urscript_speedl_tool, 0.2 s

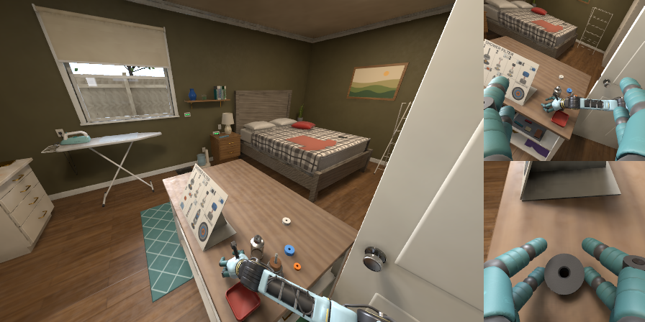R -48 674 447, -38 66 64, 86 0 51, 35, tips 19 -25 131, 19 26 131, -19 28 131, -19 -28 131. L -304 136 124, 61 27 75, 79 -28 -55, 112, tips 19 66 131, 19 -66 131, -19 -66 131, -19 66 131. Base. Camera 1517, 0 42 91, 100 0 0

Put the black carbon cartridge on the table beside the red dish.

speedl(in_tool([-0.018, 0.002, 0.015, 0.00, -0.01, -0.02]), a=5) # right
rq_move(174) # right
set_thumb([0.000, 0.000, 0.000]) # right
set_index([0.000, 0.000, 0.000]) # right
set_middle([0.000, 0.000, 0.000]) # right
set_ring([0.000, 0.005, 0.000]) # right
speedl(in_tool([0.000, 0.000, 0.000, 0.00, 0.00, 0.00]), a=5) # left
rq_move(0) # left
set_thumb([0.000, 0.000, 0.000]) # left
set_index([0.000, 0.000, 0.000]) # left
set_middle([0.000, 0.000, 0.000]) # left
set_ring([0.000, 0.000, 0.000]) # left
set_base([0.000, 0.000, 0.00])
